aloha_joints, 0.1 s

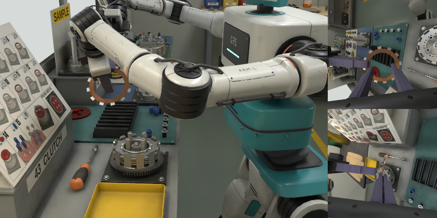R joints 98 63 -82 105 -55 67 -128, 469 -149 239, 14 69 -71, -14 -69 -71, 2. L joints 89 20 -73 78 -64 73 -119, 484 -83 222, -14 -69 -71, -12 72 -68, 54. Torso joints 356. Base. Camera 484 970 549, -14 -92 -37, -99 15 0
[1.552, 0.344, -1.267, 1.366, -1.121, 1.279, -2.075, 0.42, 1.716, 1.107, -1.436, 1.824, -0.964, 1.175, -2.242, 0.01, 0.356, 0.000, 0.000, 0.000]

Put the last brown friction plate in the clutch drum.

[1.534, 0.319, -1.282, 1.367, -1.142, 1.249, -2.067, 0.42, 1.716, 1.107, -1.436, 1.824, -0.965, 1.175, -2.242, 0.00, 0.356, 0.000, 0.000, 0.000]
